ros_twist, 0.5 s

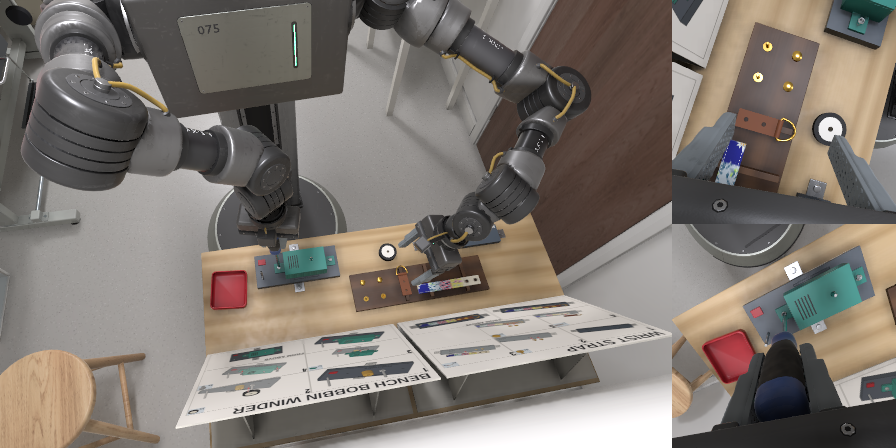R 383 -26 175, 0 0 -100, 29 96 0, 29. L 462 266 95, 1 -42 -91, -100 -2 0, 82. Base. Camera 753 -26 1002, -41 15 -90, 24 97 5

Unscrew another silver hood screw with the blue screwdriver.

right_twist: {linear: {x: -0.002, y: 0.000, z: 0.001}, angular: {x: 0.00, y: 0.00, z: -1.84}}
right_gripper: {position: 0.001}
left_twist: {linear: {x: 0.000, y: 0.000, z: 0.000}, angular: {x: 0.00, y: 0.00, z: 0.00}}
left_gripper: {position: 0.082}
cmd_vel: {linear: {x: 0.000, y: 0.000}, angular: {z: 0.000}}
